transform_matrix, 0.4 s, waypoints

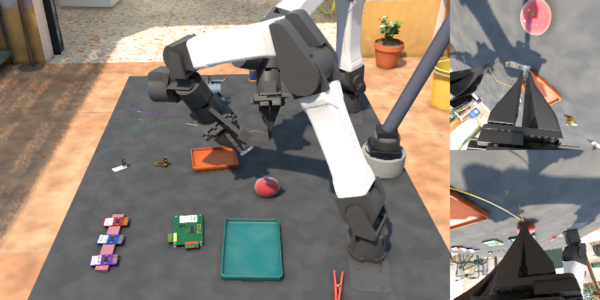R 266 -12 866, -10 56 -82, -99 -13 3, 0. L 326 118 902, -33 -44 -84, 73 45 -52, 7. Camera 203 1025 1455, 14 -84 -52, -99 -15 -3
right matrix: 0.091 -0.991 -0.102 0.266 -0.818 -0.132 0.559 -0.012 -0.567 0.032 -0.823 0.866; gripper: 0.000
left matrix: -0.602 0.728 -0.327 0.326 0.780 0.449 -0.436 0.118 -0.170 -0.518 -0.838 0.902; gripper: 0.007

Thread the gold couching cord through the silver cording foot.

right matrix: 0.091 -0.991 -0.102 0.264 -0.818 -0.132 0.559 -0.025 -0.567 0.032 -0.823 0.841
left matrix: -0.598 0.730 -0.329 0.326 0.783 0.446 -0.433 0.118 -0.169 -0.517 -0.839 0.902; gripper: 0.003
